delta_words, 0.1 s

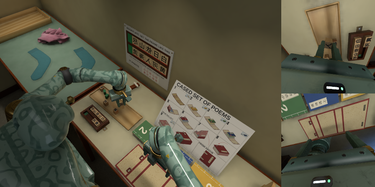R 70 780 290, -1 100 -1, 68 0 -73, 110. L -104 894 671, 0 100 0, -92 1 -38, 23. Base. Camera 994, 1 77 64, 100 -1 0

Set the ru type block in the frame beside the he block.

R right 0 tipaway 0 L left 64 up 2 near 19 tipnear 1 ccw 8 close 9 B500500500
